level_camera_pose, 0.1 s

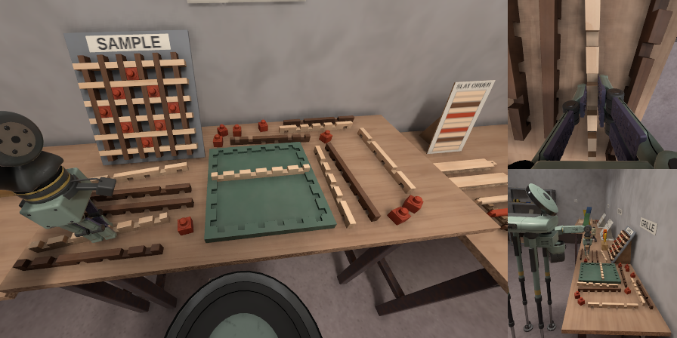R -327 393 189, 0 100 0, 26 0 -97, 13. Base. Head -7 47. Camera 416, 0 73 68, 100 0 0
R418598297500600500526500403013 B500500500 E500500

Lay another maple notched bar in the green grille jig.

R418596297500600500526500403006 E499500
